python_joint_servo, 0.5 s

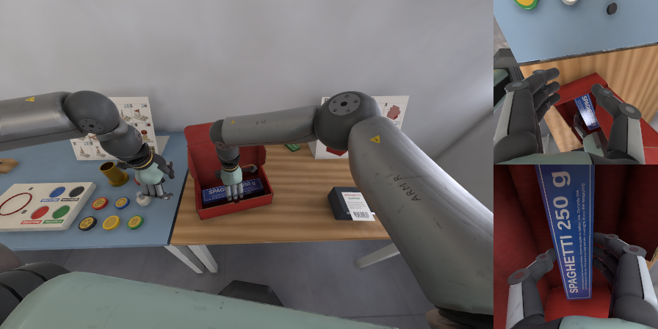R joints 100 -14 -118 72 -63 18 -25, 504 124 47, 0 -1 -100, -92 -39 0, 53, tips 0 -38 145, 23 32 147, 0 32 147, -23 33 147. L joints 124 71 -119 135 -80 1 -29, 419 330 162, 18 0 -98, 98 -2 18, 50, tips 0 34 145, 23 -34 147, 0 -33 147, -23 -33 147. Torso joints 687. Base. Camera 133 14 632, 66 9 -75, 14 -99 0
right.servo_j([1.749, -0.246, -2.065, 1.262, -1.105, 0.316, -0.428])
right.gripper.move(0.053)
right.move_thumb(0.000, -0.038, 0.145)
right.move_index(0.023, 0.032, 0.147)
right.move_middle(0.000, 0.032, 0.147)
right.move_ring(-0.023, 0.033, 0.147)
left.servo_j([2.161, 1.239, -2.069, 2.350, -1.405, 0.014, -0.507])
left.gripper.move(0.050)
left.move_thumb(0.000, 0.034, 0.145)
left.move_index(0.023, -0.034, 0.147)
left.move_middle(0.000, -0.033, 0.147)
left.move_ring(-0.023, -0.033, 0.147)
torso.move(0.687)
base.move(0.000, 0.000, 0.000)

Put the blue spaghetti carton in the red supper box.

right.servo_j([1.704, -0.258, -2.093, 1.234, -1.079, 0.288, -0.437])
right.gripper.move(0.038)
right.move_thumb(0.000, -0.021, 0.142)
right.move_index(0.023, 0.024, 0.145)
right.move_middle(0.000, 0.024, 0.145)
right.move_ring(-0.023, 0.025, 0.145)
left.servo_j([2.160, 1.239, -2.070, 2.349, -1.404, 0.014, -0.508])
left.gripper.move(0.051)
left.move_thumb(0.000, 0.035, 0.145)
left.move_index(0.023, -0.033, 0.147)
left.move_middle(0.000, -0.034, 0.147)
